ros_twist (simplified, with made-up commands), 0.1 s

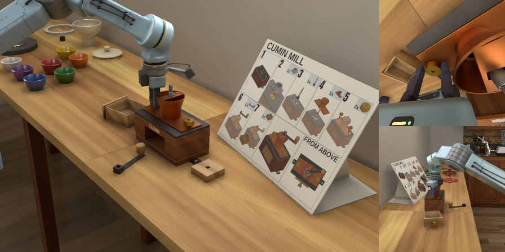R 548 -339 109, 0 0 -100, -32 -95 0, 35. Base. Camera -138 -1375 672, 54 71 -45, 79 -61 1

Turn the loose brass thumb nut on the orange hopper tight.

twist: {linear: {x: 0.033, y: 0.004, z: 0.001}, angular: {x: 0.00, y: 0.00, z: 2.29}}
gripper: {position: 0.035}
cmd_vel: {linear: {x: 0.000, y: 0.000}, angular: {z: 0.00}}
